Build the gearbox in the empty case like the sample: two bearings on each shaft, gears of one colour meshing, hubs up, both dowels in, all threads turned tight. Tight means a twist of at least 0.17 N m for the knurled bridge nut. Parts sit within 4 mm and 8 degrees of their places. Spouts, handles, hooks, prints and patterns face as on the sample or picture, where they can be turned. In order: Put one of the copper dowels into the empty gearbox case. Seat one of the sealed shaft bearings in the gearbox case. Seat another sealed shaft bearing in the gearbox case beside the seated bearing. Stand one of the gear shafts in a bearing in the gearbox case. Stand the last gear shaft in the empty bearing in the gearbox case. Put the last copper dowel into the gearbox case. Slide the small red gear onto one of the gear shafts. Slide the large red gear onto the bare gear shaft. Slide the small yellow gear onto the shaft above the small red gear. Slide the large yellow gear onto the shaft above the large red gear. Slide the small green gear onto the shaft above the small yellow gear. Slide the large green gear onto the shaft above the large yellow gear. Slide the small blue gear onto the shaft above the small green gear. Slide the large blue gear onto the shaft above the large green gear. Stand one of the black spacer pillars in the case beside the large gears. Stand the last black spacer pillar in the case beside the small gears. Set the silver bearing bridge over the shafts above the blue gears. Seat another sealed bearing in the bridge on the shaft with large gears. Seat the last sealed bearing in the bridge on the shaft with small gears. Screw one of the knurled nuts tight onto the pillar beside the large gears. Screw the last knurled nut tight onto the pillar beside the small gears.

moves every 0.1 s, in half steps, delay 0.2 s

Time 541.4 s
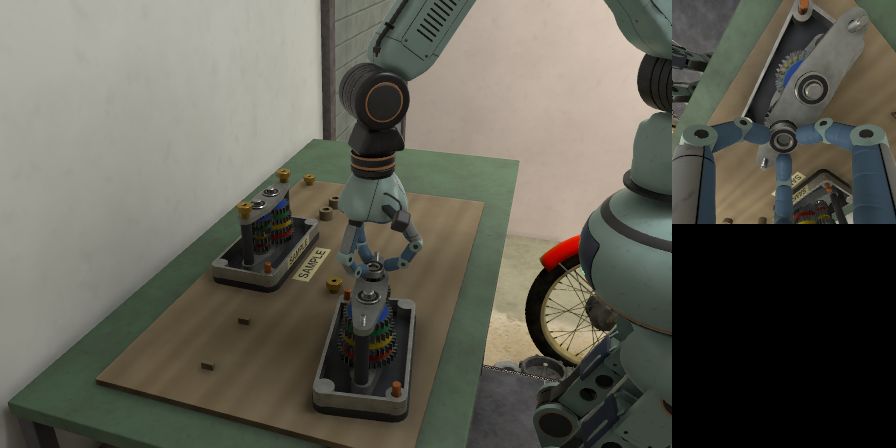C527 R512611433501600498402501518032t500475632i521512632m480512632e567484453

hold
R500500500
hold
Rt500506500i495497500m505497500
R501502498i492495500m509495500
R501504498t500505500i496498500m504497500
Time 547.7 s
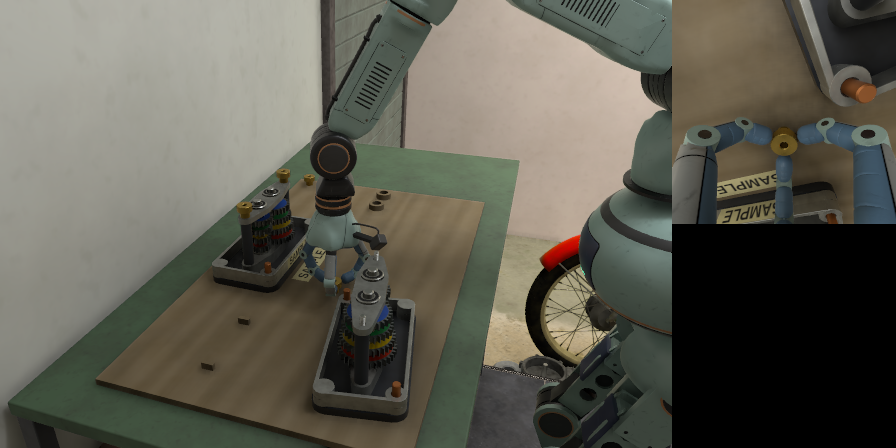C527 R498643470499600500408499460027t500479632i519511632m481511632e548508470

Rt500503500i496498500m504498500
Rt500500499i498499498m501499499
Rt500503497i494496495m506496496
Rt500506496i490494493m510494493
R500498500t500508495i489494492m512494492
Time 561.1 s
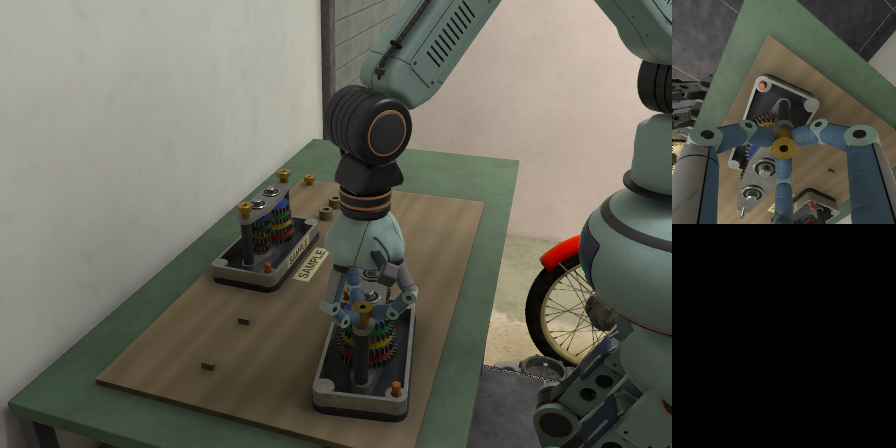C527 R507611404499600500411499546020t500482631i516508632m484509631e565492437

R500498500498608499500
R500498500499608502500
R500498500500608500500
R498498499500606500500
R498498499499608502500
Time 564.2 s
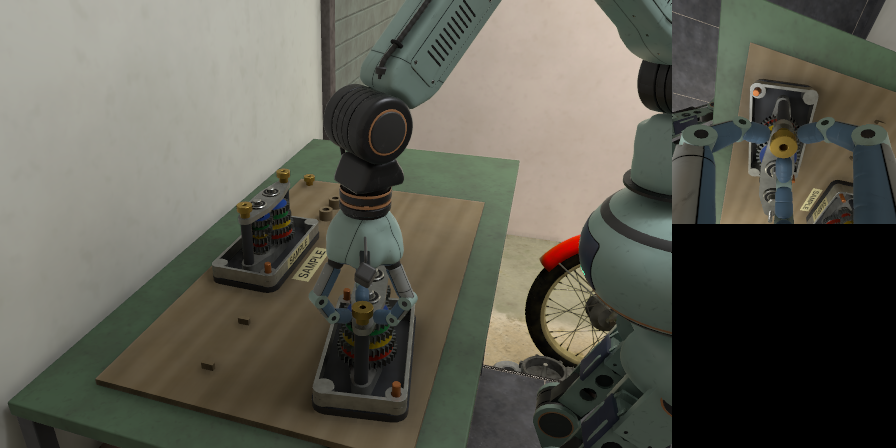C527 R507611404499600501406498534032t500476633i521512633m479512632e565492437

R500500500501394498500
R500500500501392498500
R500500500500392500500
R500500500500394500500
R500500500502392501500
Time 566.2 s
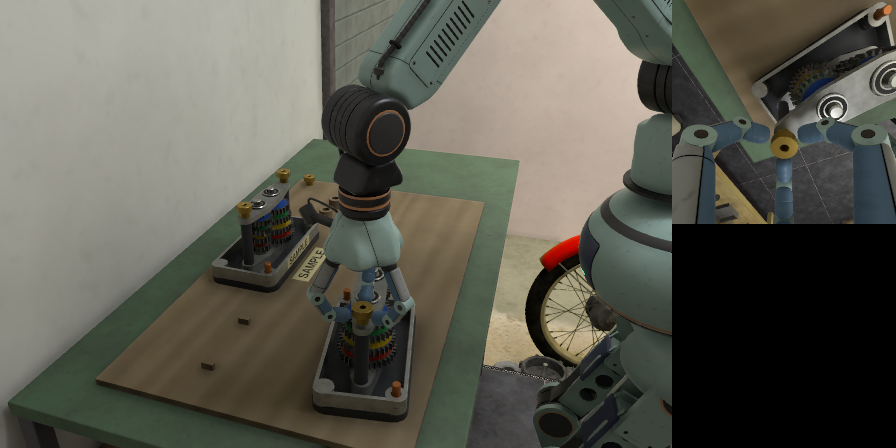C527 R507611403499600500593501536032t500476633i521512633m479512632e565492437

Rt500505500i495497500m504498500
R500500500501502498500
R500500500501504498500t500505500
R500502500500508500500t500504500i499500500m504498501
R500502500499520502500t500499500m504498500
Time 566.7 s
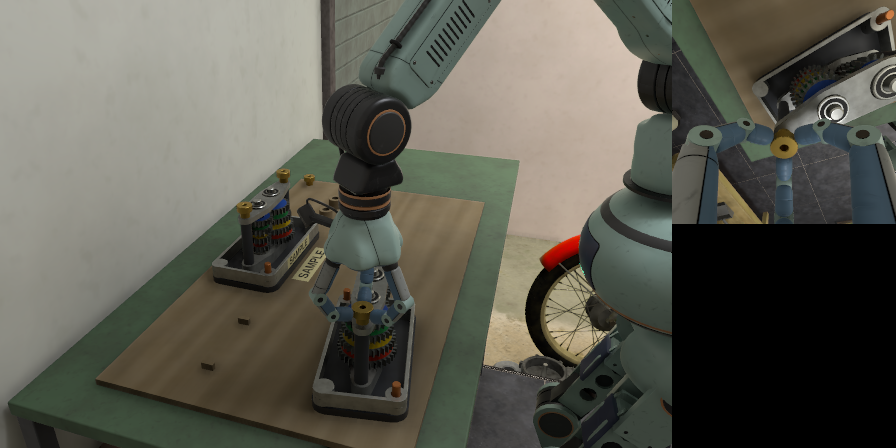C527 R507611404500600501594500535024t500480633i517510633m482510632e565492437

R500502500500536500500t500500499i496498498m502498499
R500502500500566500500t500504496i490495494m507495494
R500502500500594500500t500508495i487493491m510494492
R498500499497606501500t500506496i489494493m508495494
R498498499497606501500t500507496i489494493m509495494
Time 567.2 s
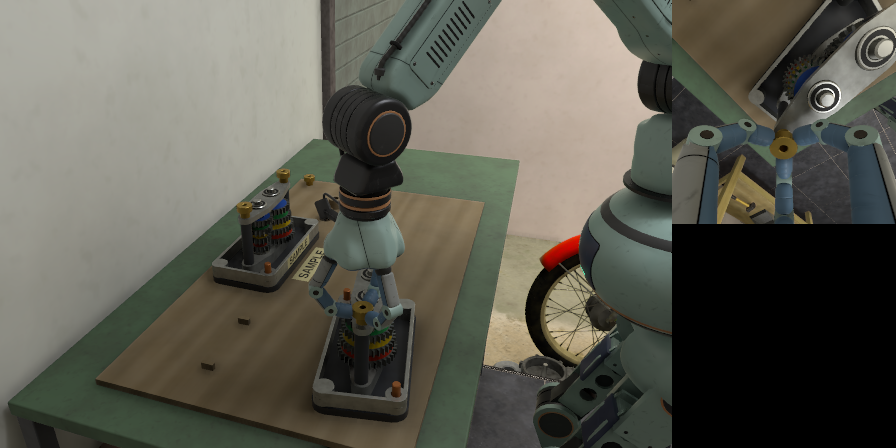C527 R508611404499600500599501485021t500481631i516509632m484509632e565492437

R498498499500606500500t500507496i488494492m510494493
R498498499500608500500t500508496i487493492m511493492
R498498499500608500500
R498498499500608500500
R498498499499608502500
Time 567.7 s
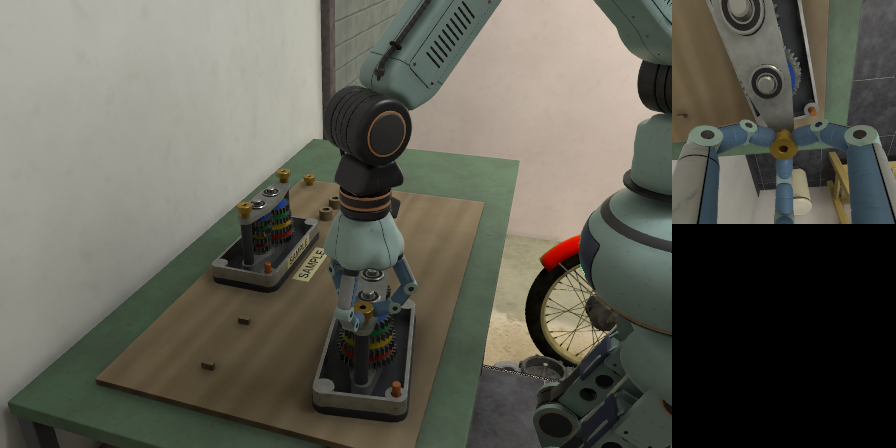C527 R507612403499600500539500408020t500482631i516508632m485509631e565492437

R500498500499608502500
R499498502498608499500
R497498501498608499500
R499498502500608500500
R499498502499608502500
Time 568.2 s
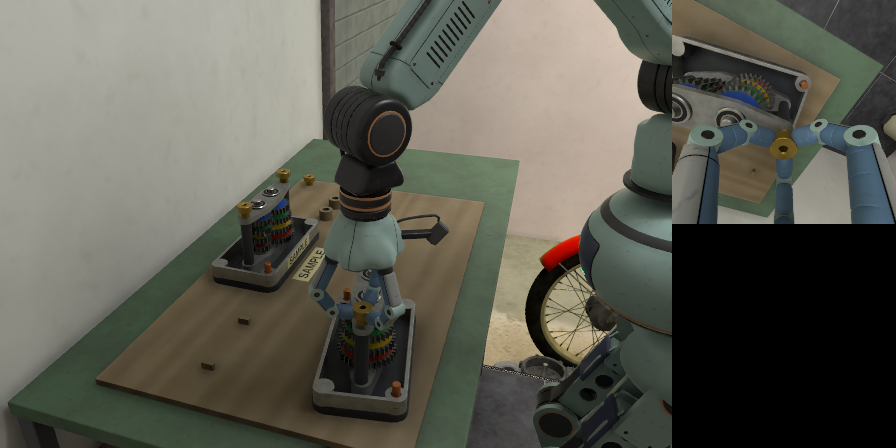C527 R507612403499600500442499418020t500482632i516508632m485509631e565492437

R499498502499608502500
R499498502500606500500
R500498500500608500500
R500498500499608502500
R499498502499608502500
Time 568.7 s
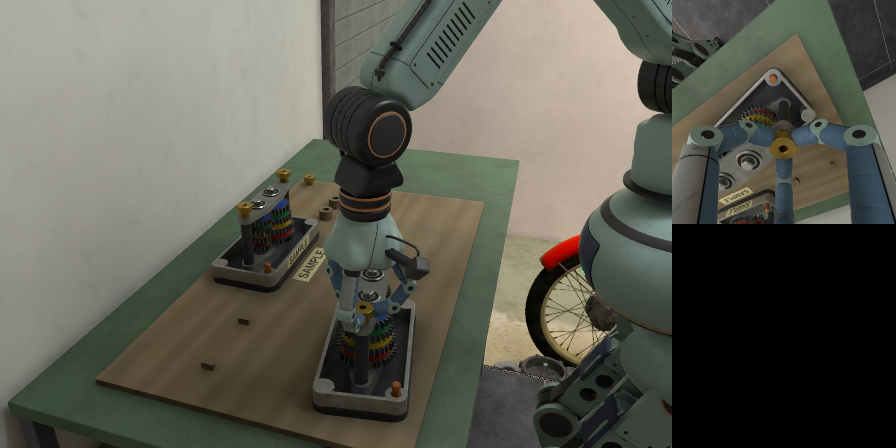C527 R507612403499600500400499507020t500482632i516508632m484509631e565492437

R502498501497606501500
R502498501498608499500
R500498500500608500500
R500498500500608500500
R502498501499608502500
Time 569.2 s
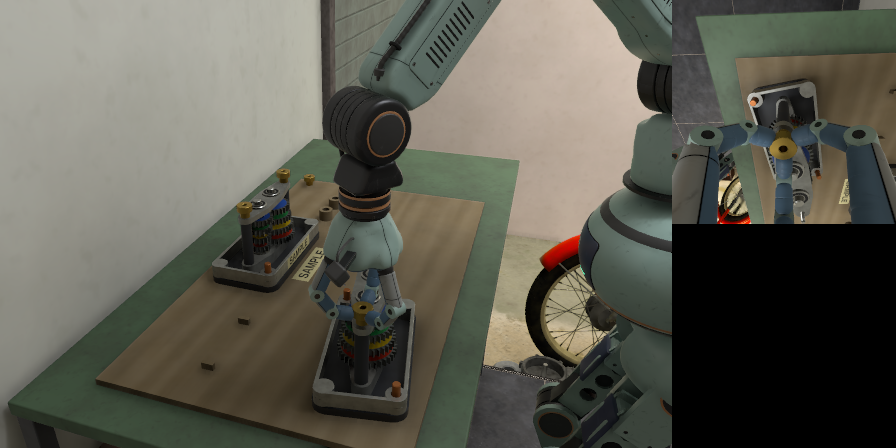C527 R507612403499600500454499589020t500482632i516508632m484509631e565492437

R500498500499608502500
R500498500500606500500
R500498500500606500500
R501498498500598500500
R501498498500564500500
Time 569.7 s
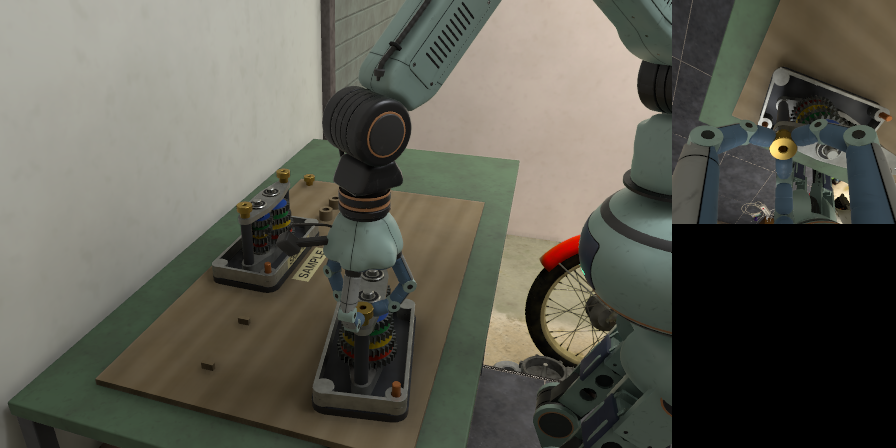C527 R507612404499600500552500586020t500482632i516508632m484509631e565492437

hold
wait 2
Rt500504498i493497496m506496496
Rt500499500i499500500m501500500
R500498500500496500500t500498500i502501500m498501500
R500498500500492500500t500496500i503502500m497502500
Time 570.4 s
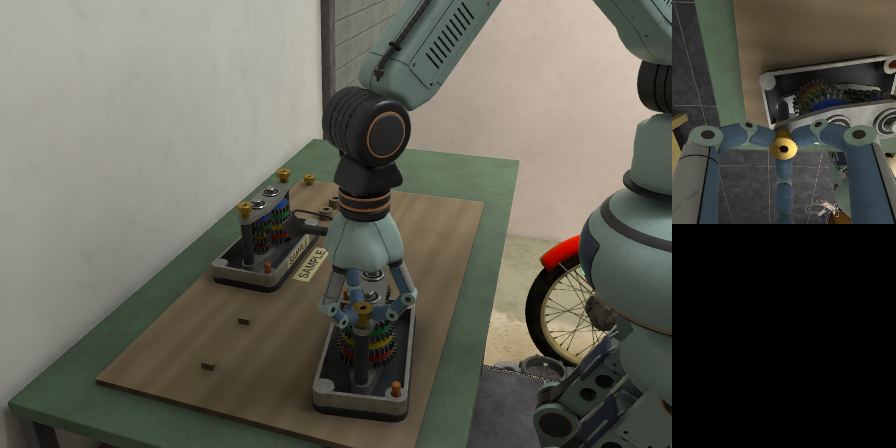C527 R507611404499600500573500568022t500481632i517509633m484510632e565492437

R500500500500480500500t500496499i503502499m497502499
R500500500500462500500t500497500
R500500500500432500500i502501500m498501500
R500500500500406500500t500499501i502501500
R500500500500396500500m499500501
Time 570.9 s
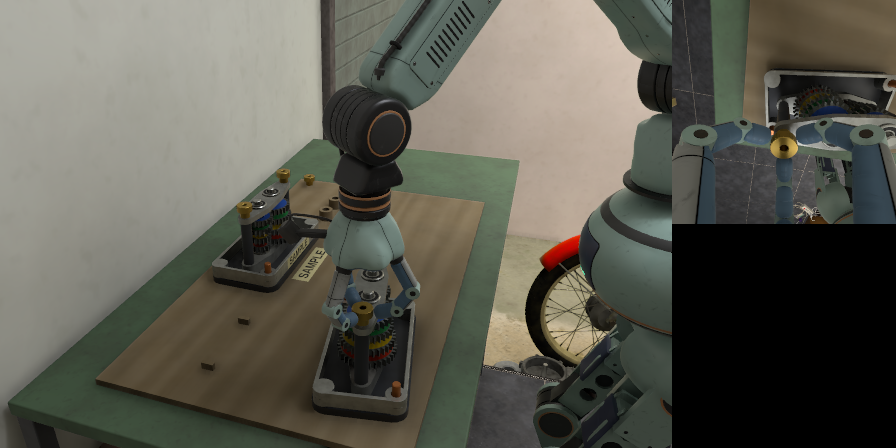C527 R507611403499600500548500588030t500476632i520511632m480512631e565492437

R500500500503394499500
R500500500503392499500m499500501
R500500500500392500500
R500500500500394500500
R500500500501392498500
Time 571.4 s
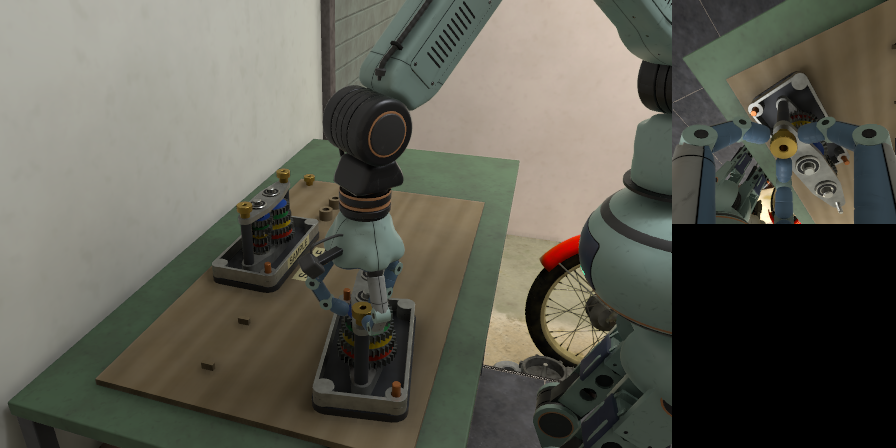C527 R507611403498600500452499588033t500476633i521512632m479512633e565492437

R500500500501392498500
R500500500500392500500
R500500500500392500500
R500500500500394500500
R500500500501394498500
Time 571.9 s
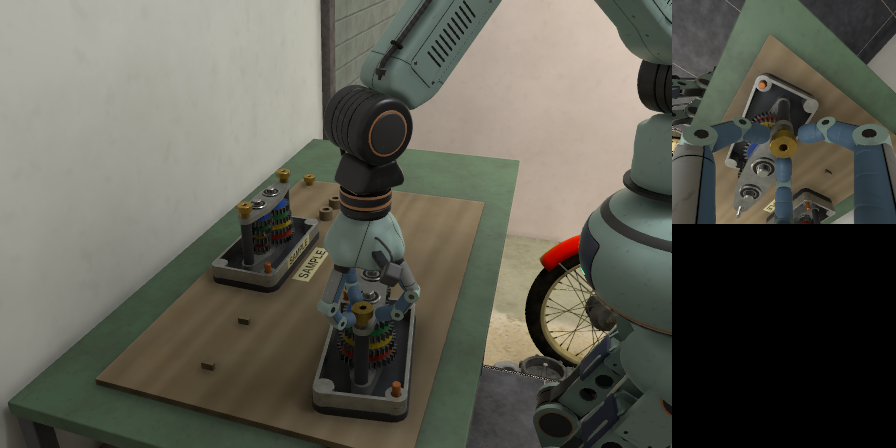C527 R507611403498600500400498504033t500476633i521512632m479512633e565492437

R500500500503392499500
R500500500502392501500
R500500500500394500500
R500500500501394498500
R500500500501392498500
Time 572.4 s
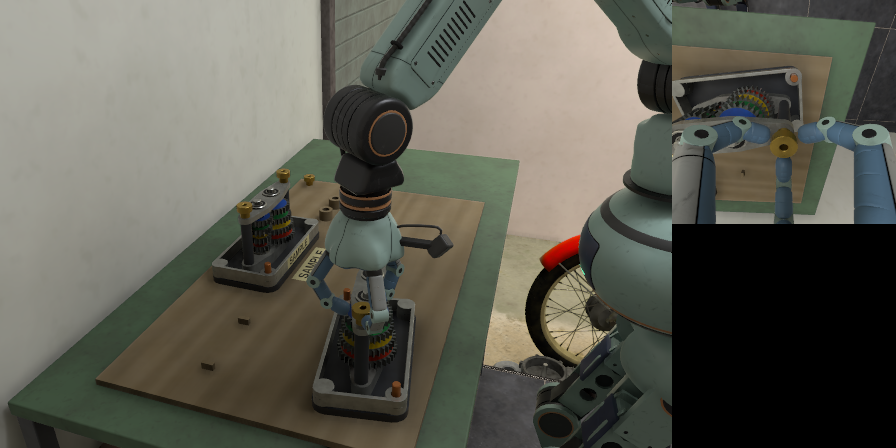C527 R507611403499600500444499417033t500476633i522512632m479512633e565492437

R500500500500390500500
R500500500500392500500
R500500500502394501500
R500500500502392501500
R500500500500392500500
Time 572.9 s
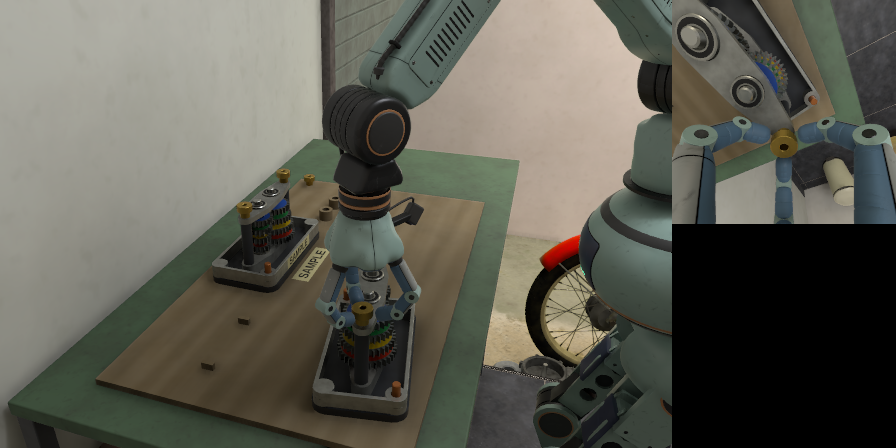C527 R507611403499600500551501414033t500476633i522512632m479512633e565492437

R500500500501394498500
R500500500501392498500
R500500500500394500500
R500500500500394500500
R500500500500398500500
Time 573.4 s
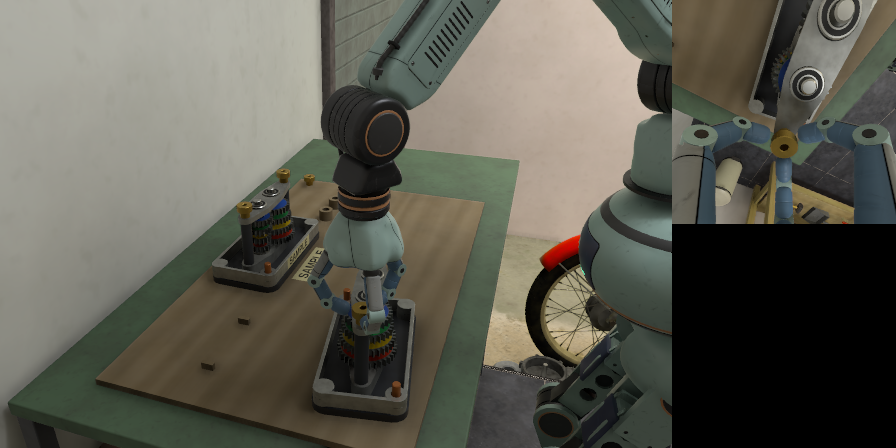C527 R507611403500600500600500498033t500476633i522512632m479512633e565492437

R500500500500438500500
R500500500500478500500
hold
hold
Rt500505500i496498500m504498500
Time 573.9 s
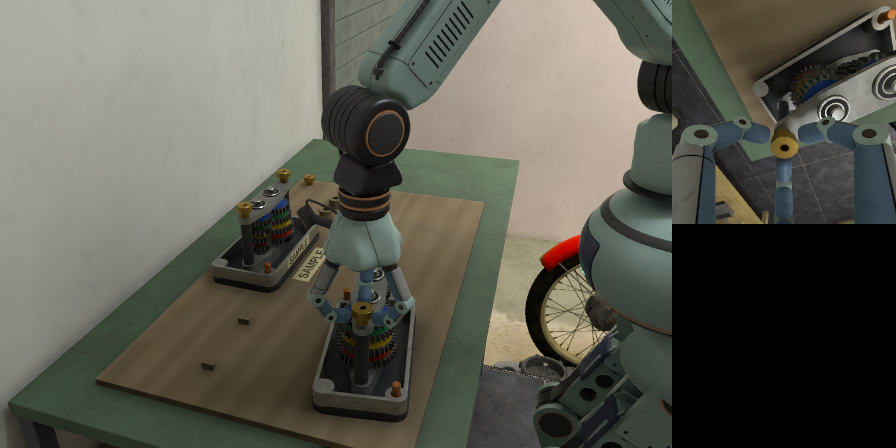C527 R507611403500600500593500536033t500476633i521512632m479512633e565492437

hold
R500500500500504500500i496498500m505498500
R500502500500508500500t500503500i496498500m505498500
R500502500500520500500t500498500i496498500m502499500
R500502500500538500500t500500499i498499499m502498498
R499502502500566500500t500504497i493497496m507495495
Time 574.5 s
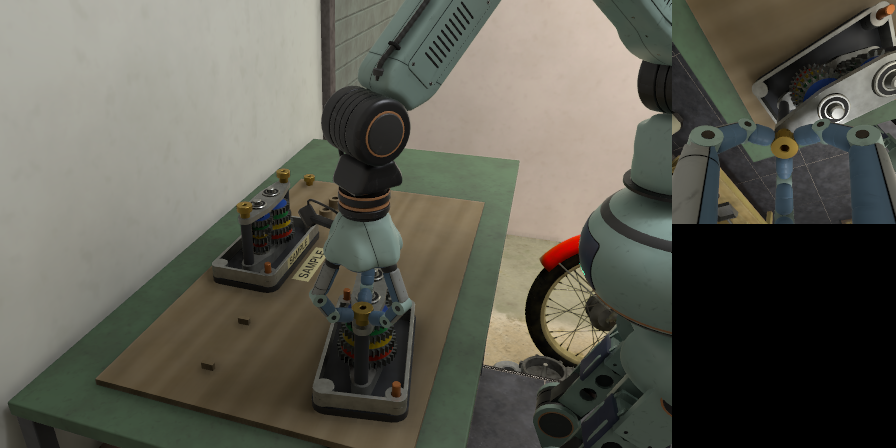C527 R507611403500600500596500528023t500480633i517509633m484510633e565492437

R500500500499594502500t500509495i488494492m512493491
R500500500499604502500t500509495i487494491m513492491
R500500500500606500500i488494492
R500498500500608500500m512494492
R500498500500608500500
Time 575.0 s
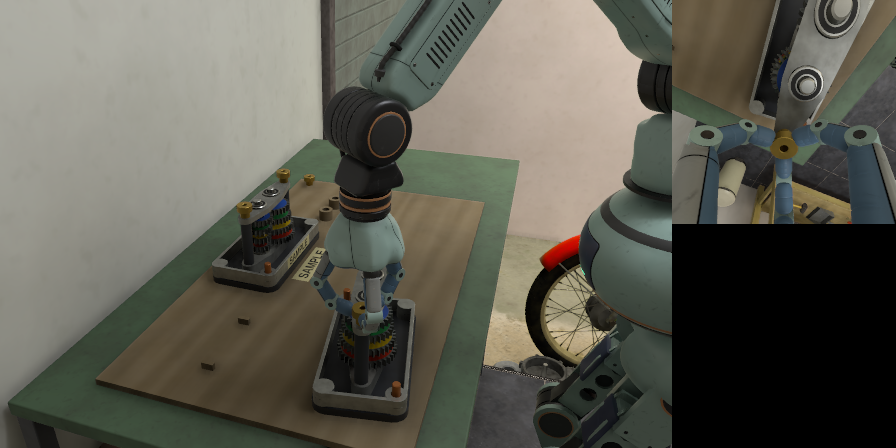C527 R507612403499600500585501447020t500482631i516508631m484508632e565492437

R500498500498608499500
R500498500497606501500
R500498500500608500500
R500498500500608500500
R500498500500608500500
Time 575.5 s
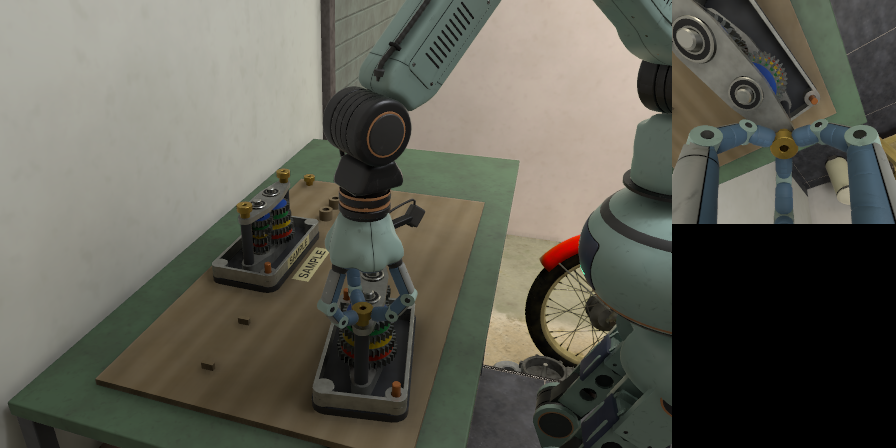C527 R507612403499600500499500400020t500482631i516508631m485509632e565492437

R500498500499608502500
R500498500499606502500
R500498500498606499500
R500498500498608499500
R500498500500608500500
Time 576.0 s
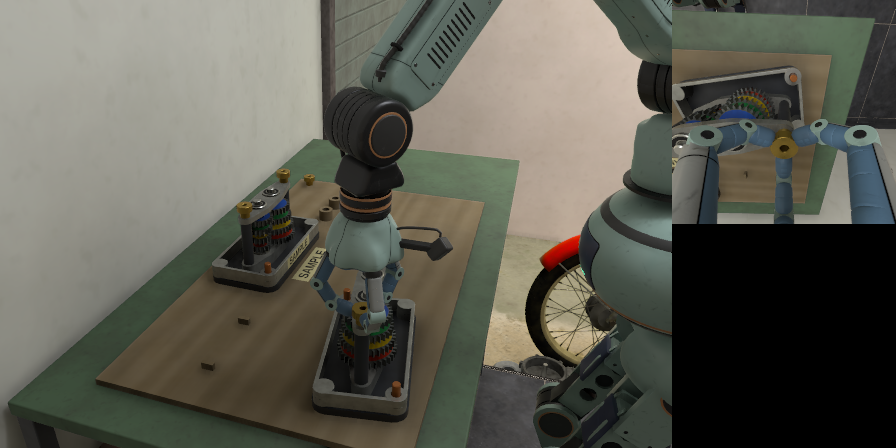C527 R507612404499600500414499449020t500482631i516508631m485509632e565492437

R500498500499608502500
R500498500499608502500
R500498500500608500500
R500498500500608500500
R500498500499608502500
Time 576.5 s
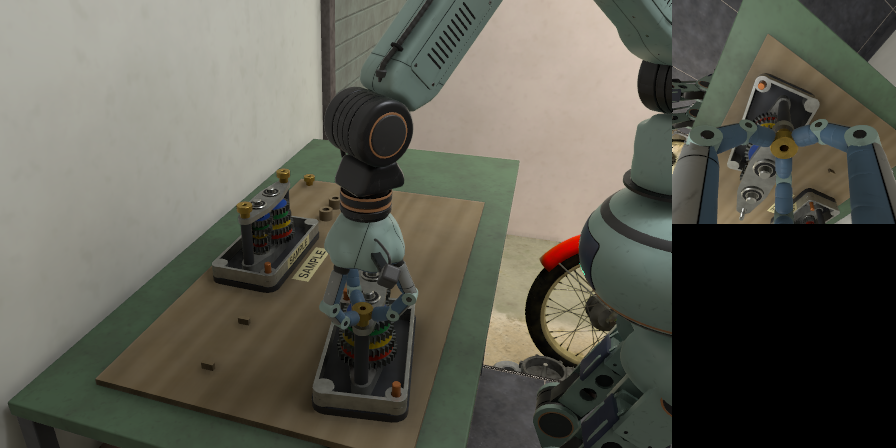C527 R507612404499600500412499547020t500482631i516508632m485509632e565492437

R500498500499608502500m513495492
R498498499498606499500
R498498499498608499500
R500498500499608502500
R500498500499608502500
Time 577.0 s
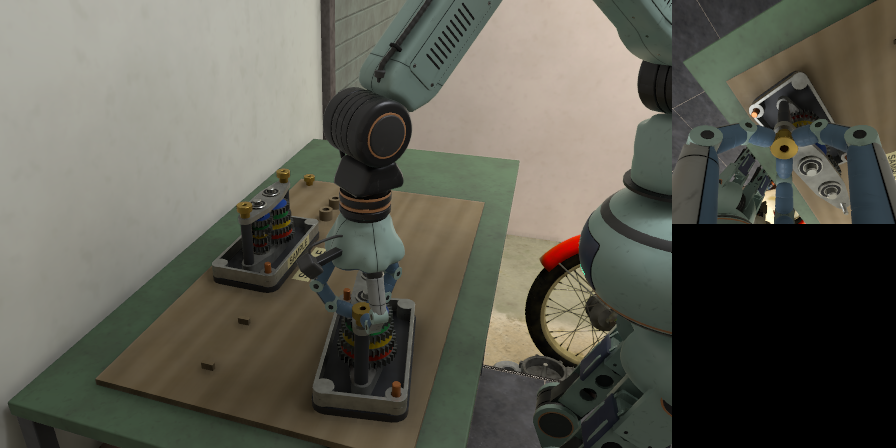C527 R507612403499600500494500600020t500482631i516508632m485509632e565492437

R500498500500610500500
R499498502500600500500
R499498502500560500500
R499498502500522500500
hold
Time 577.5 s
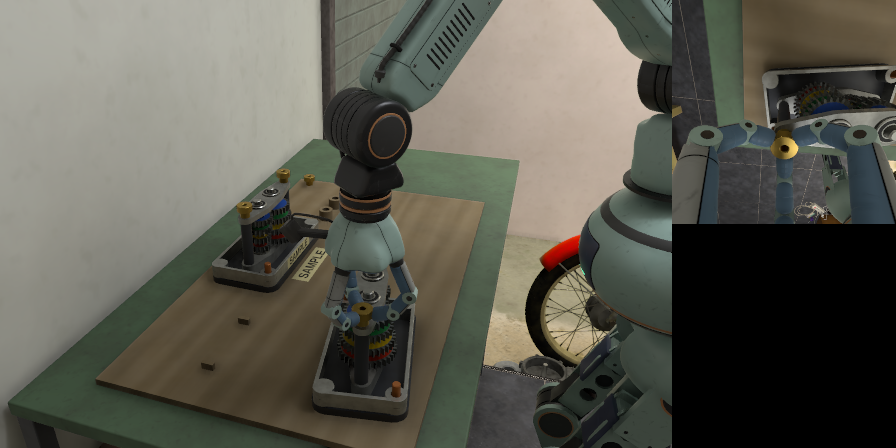C527 R507612403499600500574501567020t500482631i516508632m485509632e565492437

hold
R500498500500498500500t500506496i491496494m510495494
Rt500502499i497499498m504498498
R499498502500496500500t500499500i501500500m499500500
R499498502500492500500t500497500i502501500m497502500
R499498502500480500500t500495500i503502500m497502500
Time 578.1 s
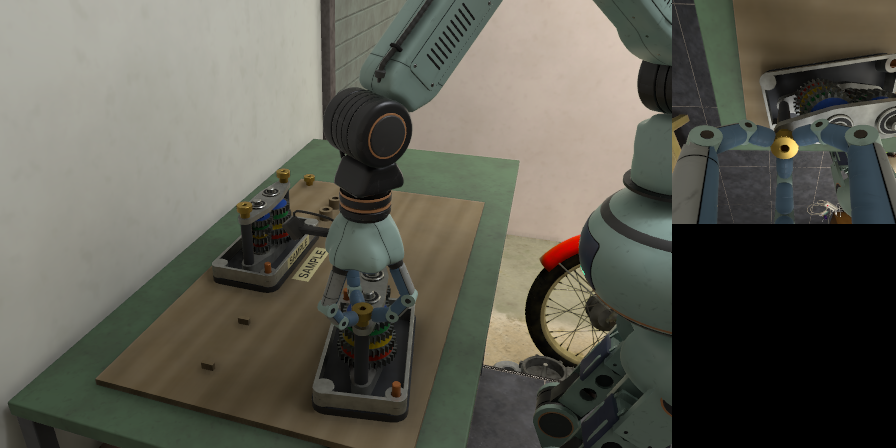C527 R507612403499600500574501568022t500481632i517509632m484510632e565492437

R500500500500462500500
R500500500501432498500t500498500i502501500
R500500500501406498500
R500500500500396500500i501501500m498501500
R500500500500392500500
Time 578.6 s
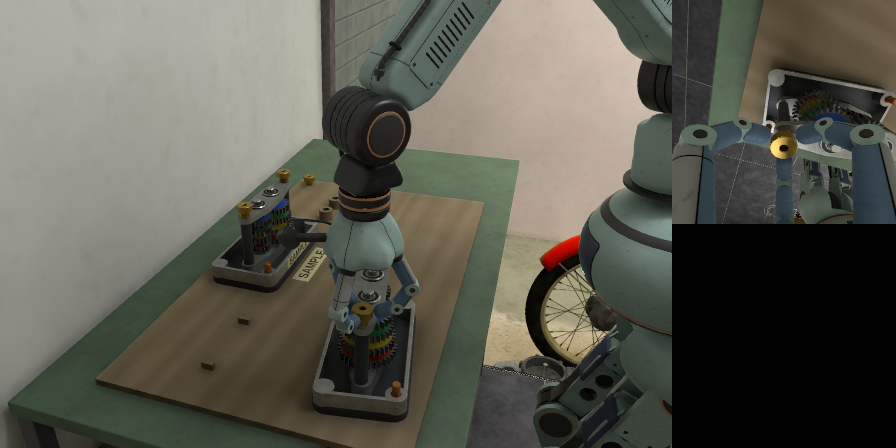C527 R507612403499600500522500598030t500476632i520511632m481512633e565492437

R502500501500392500500t500499501
R500500500500392500500m499500500
R500500500502392501500
R500500500502392501500i500501500
R500500500501392498500
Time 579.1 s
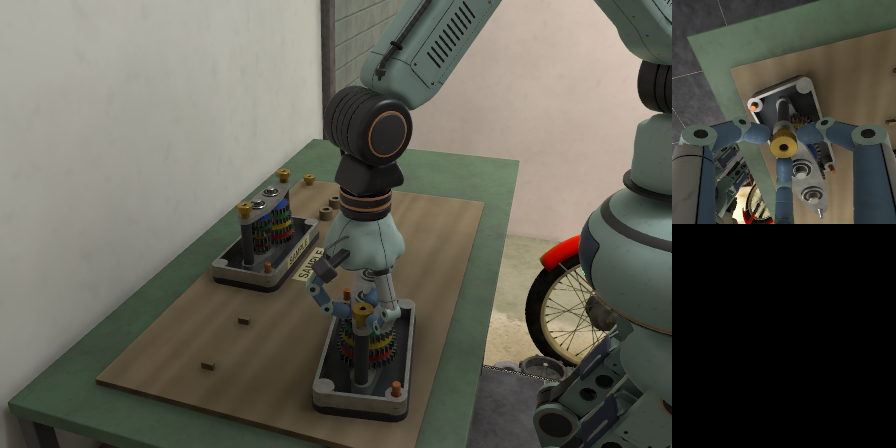C527 R507612404498600500435499576032t500475633i521511632m479512633e565492437

R500500500501392498500
R500500500500392500500
R500500500500392500500
R500500500501392498500
R498500499503392499500
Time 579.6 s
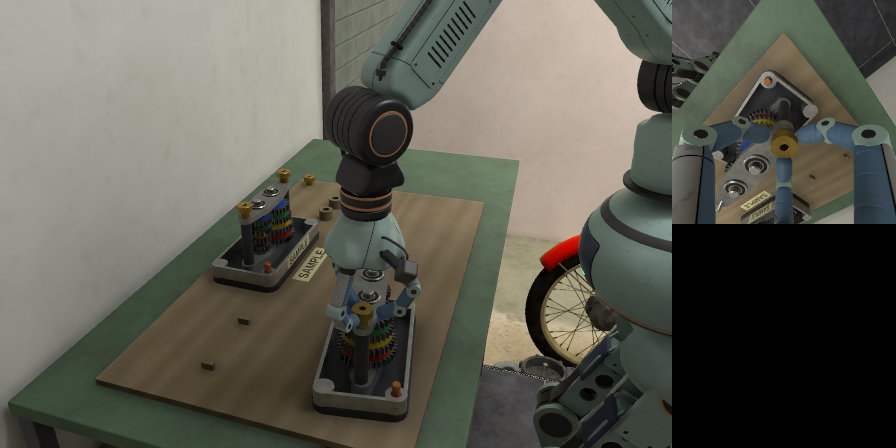C527 R507612403498600500401498484033t500475633i521512632m479512633e565492437

R498500499502392501500
R500500500500394500500
R502500501500392500500
R500500500501392498500
R500500500501390498500
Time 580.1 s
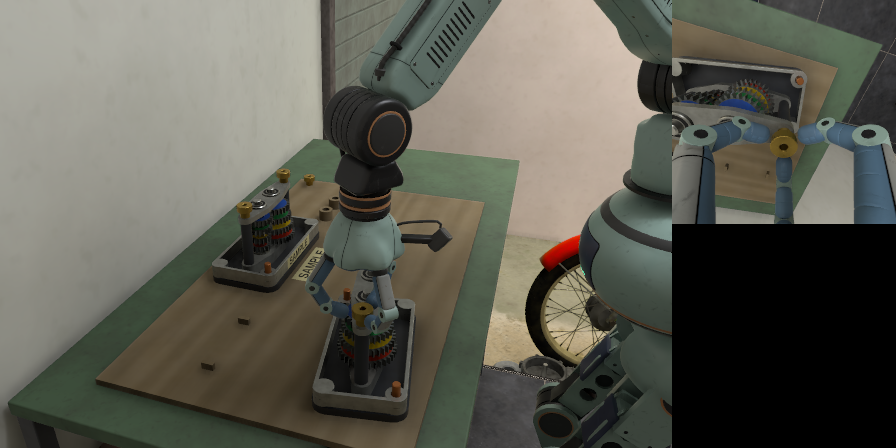C527 R507612403499600499461499408033t500475633i521512632m479512633e565492437

R500500500500390500500
R500500500502392501500
R500500500502394501500
R500500500500392500500
R500500500500392500500
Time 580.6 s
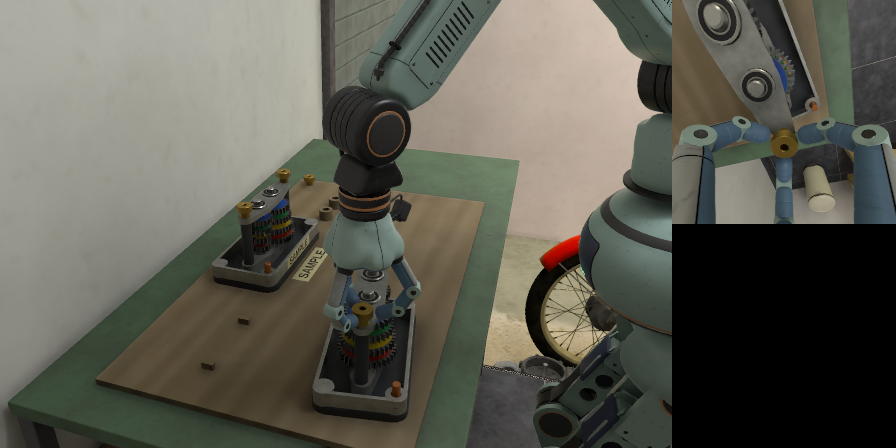C527 R507612403499600500559501420033t500475633i521512632m479512633e565492437

R500500500500392500500
R500500500503392499500
R500500500502392501500
R500500500500400500500
R500500500500438500500
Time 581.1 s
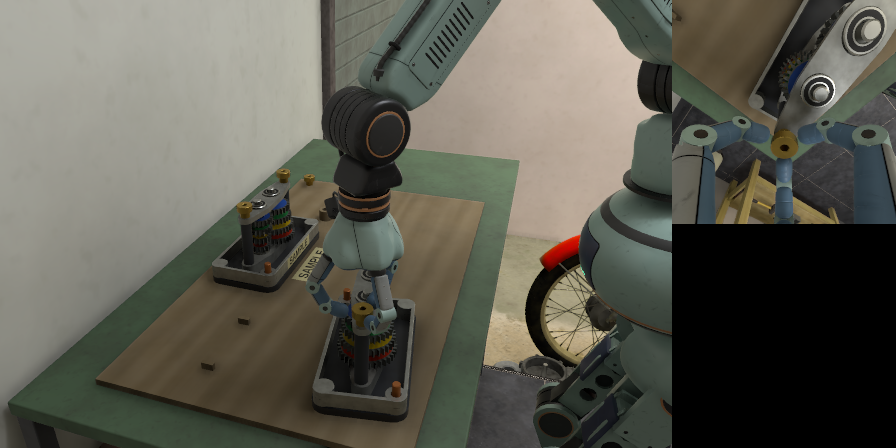C527 R507612403499600500600501509033t500475633i521512632m479512633e565492437

R500500500500478500500
hold
hold
Rt500505500i496498500m504497500
R500500500500502500500
R500502500500504500500t500505500i496498500m504497500
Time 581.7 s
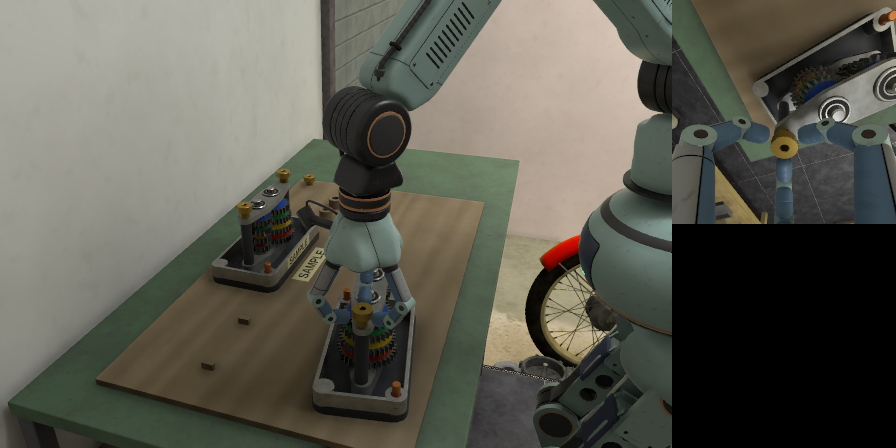C527 R507612403499600500593501536032t500475633i521512632m479512633e565492437

R500502500500508500500t500504500i496497500m505498500
R500502500500520500500t500503500i501500500m501500500
R500502500500536500500t500502498i496497497m505497497
R500502500500566500500t500509492i485492489m515491488
R500500500500594500500t500516487i476487480m523486479
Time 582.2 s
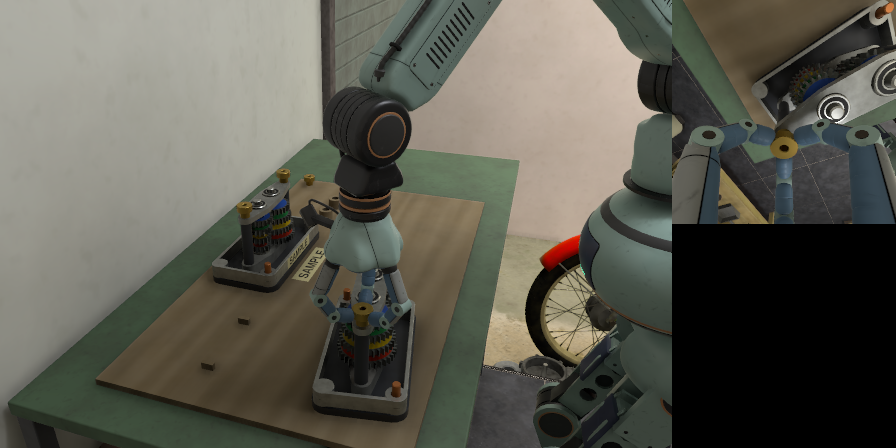C527 R507612403499600500597501525023t500481633i518510633m483510633e565492437

R500500500500606500500t500518487i475487479m524485478
R500498500499608502500i477487480
R500498500499608502500m522486480
R500498500498608499500
R499498502498608499500i478487481
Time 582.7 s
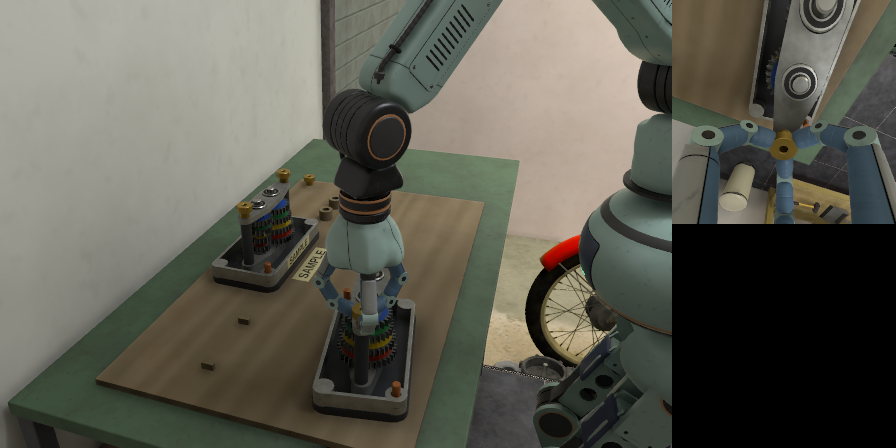C527 R507612403499600500580501439018t500482631i515509630m486509631e565492437

R499498502500608500500
R500496500500608500500
R500496500499608502500
R499498502499608502500
R500498500497608501500
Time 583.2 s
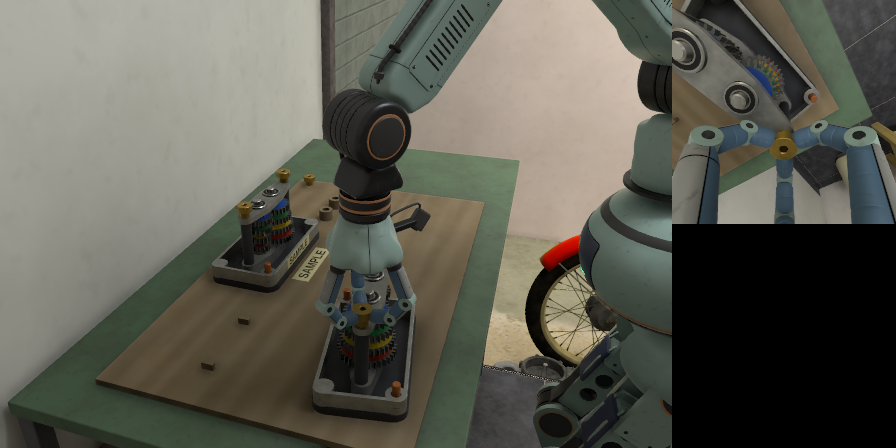C527 R507612403499600500489500401018t500483631i515509631m486509631e565492437

R500496500497608501500
R500496500498608499500
R500496500500608500500m522484480
R500496500499608502500
R500496500499608502500
